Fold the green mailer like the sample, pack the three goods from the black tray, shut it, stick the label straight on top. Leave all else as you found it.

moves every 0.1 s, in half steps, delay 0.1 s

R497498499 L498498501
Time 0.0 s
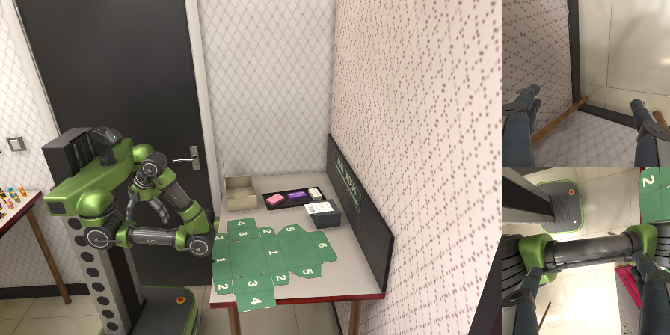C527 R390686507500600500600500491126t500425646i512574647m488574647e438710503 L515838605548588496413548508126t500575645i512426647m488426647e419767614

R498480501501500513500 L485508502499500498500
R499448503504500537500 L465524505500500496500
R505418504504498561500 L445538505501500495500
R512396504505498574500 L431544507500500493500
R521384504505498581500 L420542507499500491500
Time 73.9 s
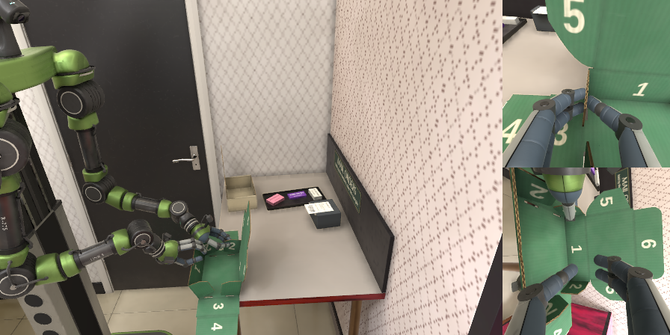C527 R440710481585540534539408509024t500479646i512520647m488520647e323670423 L460729517585553502502500400000t500506645i512493647m488493646e331673546

R482490497451442481500
R483492499451442481500
R483494499451442481500
R483496499451442481500
R483498499449444482500
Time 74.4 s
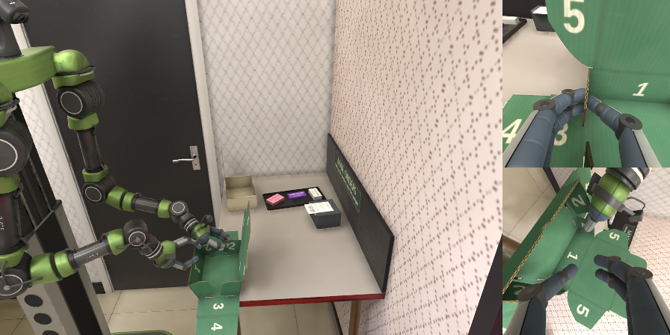C527 R436708481571545555511417554024t500479646i512520647m488520647e320670423 L460729517585553502502500400000t500506645i512493647m488493646e332673546

R484500500449444482500
R485502502449444482500
R487502501448444485500
R487504501448444485500
R488506503446444484500
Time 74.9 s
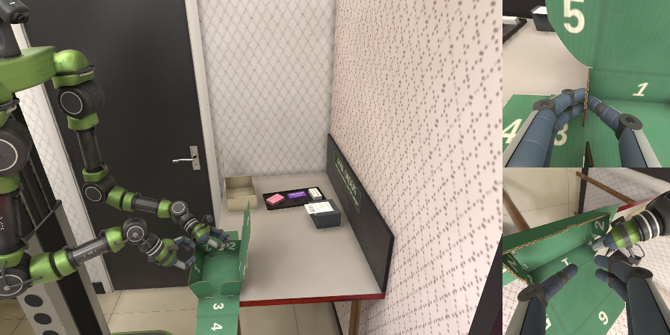C527 R432708481552560561471445578024t500479646i512520647m488520647e320670423 L460729517585553502502500400000t500506645i512493647m488493646e332673546

R488508503446444484500
R489510505446446484500
R489512505446446484500
R489516505446446484500
R491518505445448482500
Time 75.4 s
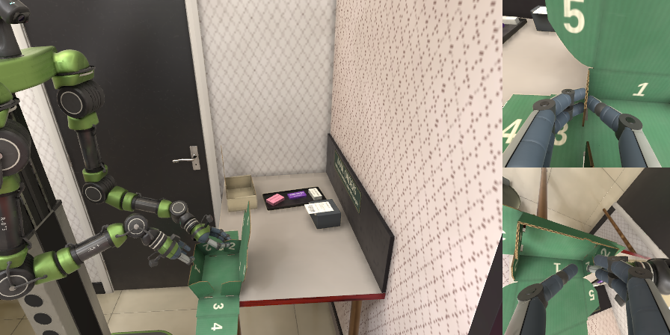C527 R429711481535579551433484572024t500479646i512520647m488520647e323670422 L460729517585553502502500400000t500506645i512493647m488493646e331673546

R491520505445448482500
R491522505445450482500
R493524504444450480500
R495528503443452479500
R497532502443452479500
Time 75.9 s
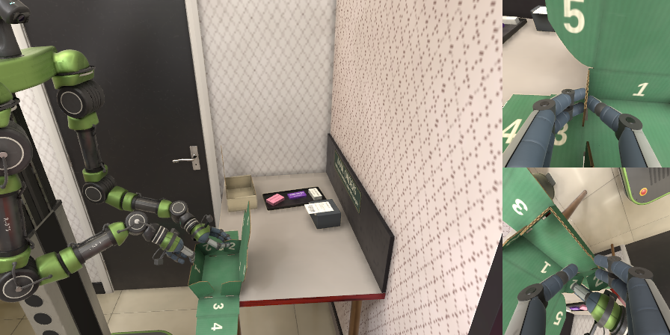C527 R427716482532591526410520539024t500479646i512520647m488520647e326671420 L460729517585553502502500400000t500506645i512493647m488493646e331673546

R499536503443454476500
R501536502448456476500
R501526502464470482500 Lt500478488i500522488
hold
R500502500495496496500
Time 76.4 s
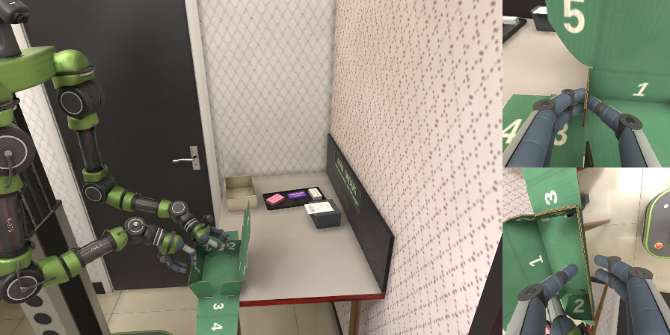C527 R427723481542591502409542498024t500479646i512520647m488520647e328671418 L460729517585553502502500400000t500506645i512493647m488493646e331673546

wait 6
R498498501
hold
hold
hold
R503512498t500506500i500495500m500495500 Lt500477487i500524487m500521488
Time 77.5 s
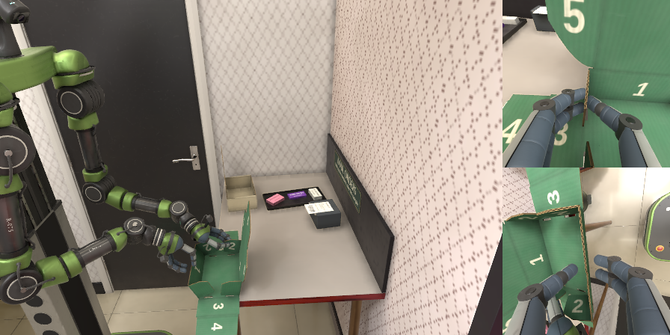C527 R427723481543590502410543497024t500479646i512520647m488520647e328671418 L460729517585553502502500400000t500506645i512493647m488493646e331673546

R508524498499498498500
R512532497i500495500m500495500
R512530497500498496500t500506500i500495500m500495500
R508522498t500506500i500495500m500495500
Rt500506500i500495500m500495500
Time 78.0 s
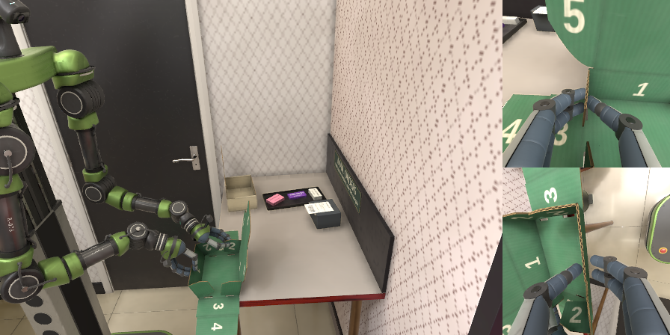C527 R429728481545590502411545496011t500486646i512514647m488514647e329671419 L460729517585553502502500400000t500507645i512493647m488493646e332673546

R500502500t500506500i500495500m500495500
Rt500506500i500495500m500495500
Ri500495500m500495500
Rt500502499i500498499m500499499
Rt500512494i500491496m500491496
R500500500499502503500t500522487i500483491m500484491
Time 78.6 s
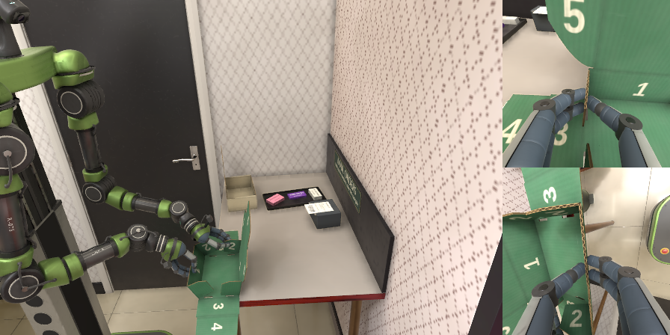C527 R429729481545589502411545496000t500492647i512509648m488509647e329671419 L460729517585553502502500400000t500507645i512493647m488493646e332673546

R505498501498502513500t500528482i500478488m500478489 L498504501499502498500
R511496503499504526500t500526483m500479489 L497506499501504497500
R516494504500504535500m500478489 L496506500501506497500
R519492507501504537500i500478488 L496508500501506497500
R519494507500504538500 L496508500499506498500
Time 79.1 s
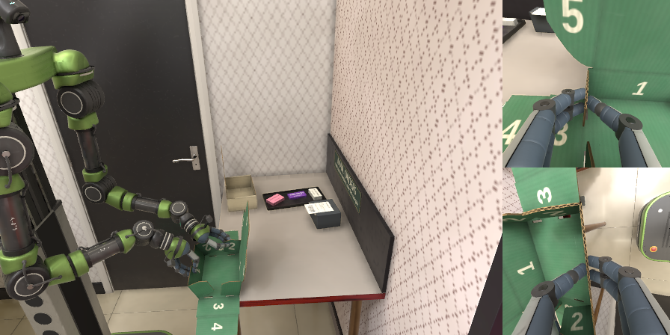C527 R431729481533594501406533498000t500495645i512508646m488508646e332672424 L460729517586552501500500400000t500507645i512493647m488493646e331673546

R519494507501504539500 L495508499499506498500
R518496506501504539500 L495508499499506498500
R518496506501504539500 L495506499499506498500
R516496507500506538500 L495506499499506498500
R517496508500506538500 L495508499500506500500
